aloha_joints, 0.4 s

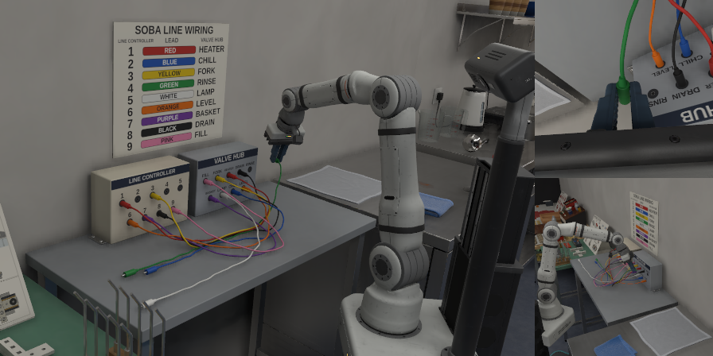R joints 55 8 100 -6 48 13, 361 -456 175, 17 -37 -91, 91 42 0, 12. Torso joints 370. Base. Camera 436 1271 681, -3 -95 -32, -100 0 9
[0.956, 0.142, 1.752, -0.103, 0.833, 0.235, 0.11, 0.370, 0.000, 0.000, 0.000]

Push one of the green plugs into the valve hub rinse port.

[0.984, 0.247, 1.723, 0.082, 0.752, -0.188, 0.00, 0.370, 0.000, 0.000, 0.001]
